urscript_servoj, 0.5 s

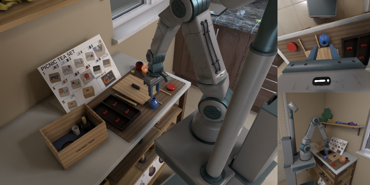R joints -23 19 -23 137 18 26 -20, 396 13 113, 1 1 -100, -8 100 1, 42. Torso joints 596. Base. Camera -226 583 892, 59 -44 -68, -62 -78 -3
servoj([-0.3954, 0.3322, -0.4007, 2.3957, 0.3172, 0.4457, -0.3471])
rq_move(158)
set_torso([0.596])
set_base([0.000, 0.000, 0.0000])

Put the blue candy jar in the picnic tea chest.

servoj([-0.3356, 0.4333, -0.3187, 2.4072, 0.4025, 0.3351, -0.4017])
set_base([0.000, 0.000, -0.0002])
